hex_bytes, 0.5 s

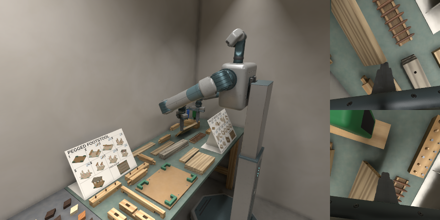R 340 711 1825, -2 100 -3, 91 0 -42, 0. L 164 711 1627, 3 100 3, 49 1 -87, 0. Base. Camera 823, 0 31 95, 100 -1 0

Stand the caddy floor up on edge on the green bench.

87E63875A594746839FFE76164076D5A98D47D7FFB800800800
